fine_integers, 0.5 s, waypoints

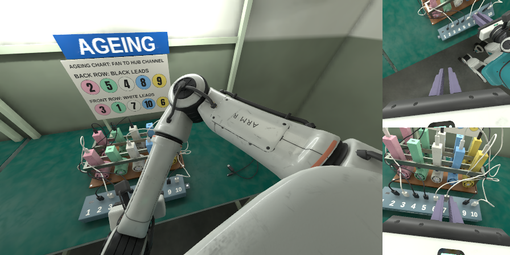R 398 -12 87, 69 -21 -69, -29 -96 0, 15. L 329 292 340, 0 0 -100, -56 -83 0, 14. Base. Head -31 42. Camera 141 -43 567, 63 -39 -67, -52 -85 0
39821,-1210,8661,27547,-4138,11780,1483,32944,29163,34034,30056,-9127,42,1441,0,0,0,-5457,7345

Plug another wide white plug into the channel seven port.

39959,-1299,8018,27584,-4133,11742,32,32946,29156,34023,30054,-9126,37,1441,-13,2,0,-5470,7345
